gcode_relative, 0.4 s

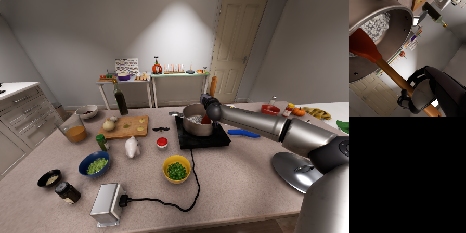R 676 -260 1180, 67 -72 -18, 73 68 0, 7, tips 14 25 90, 15 52 91, 5 38 53, -8 37 47. Base. Head -6 35. Camera 138 -11 1465, 81 -8 -58, -10 -99 0

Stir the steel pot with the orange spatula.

G91 G1 X48.1 Y-39.1 Z-0.3 A0.0 B0.0 C0.0 S0.0
